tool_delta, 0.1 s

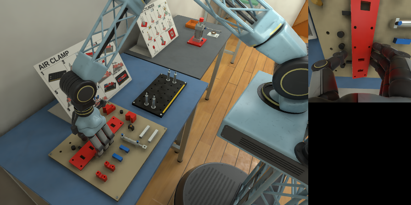R -206 662 465, 0 100 0, 87 0 -49, 69, tips 0 -47 176, 30 44 178, 0 45 178, -30 44 178. Camera 1547, 3 68 73, 100 -5 0

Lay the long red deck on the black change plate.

R500495500500500500499t500500500i500501500m500500500r500499500
